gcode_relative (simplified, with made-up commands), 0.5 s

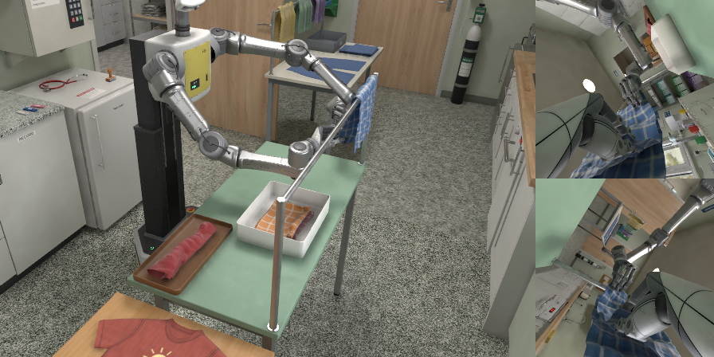R 826 -98 1066, 83 56 0, -55 81 17, 0, tips 17 43 135, 24 54 136, 6 52 136, -12 52 131. L 824 87 1068, 87 -49 7, 48 82 -30, 0, tips 17 -42 135, 25 -53 135, 9 -53 136, -11 -51 132. Base. Camera 1165 -1733 1847, -31 80 -51, 92 39 4

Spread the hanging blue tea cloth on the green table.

T1 G91 G1 X-24.9 Y-4.0 Z16.5 A7.5 B8.7 C1.5 S0.0
T2 G91 G1 X-24.8 Y3.8 Z16.2 A-10.4 B9.7 C5.4 S0.0
